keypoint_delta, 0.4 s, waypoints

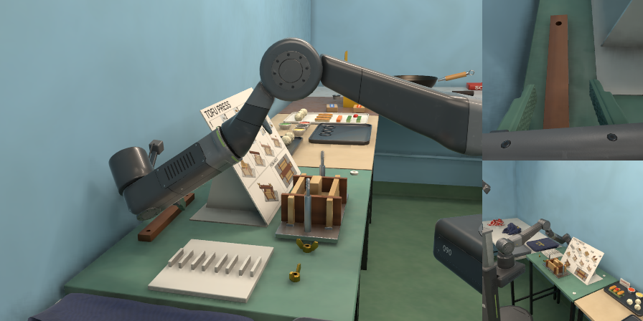R -184 394 1077, 15 61 78, 98 0 -19, 59. Base. Camera 438, -1 26 97, 100 3 0

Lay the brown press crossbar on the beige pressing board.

R504528524500499500500499500
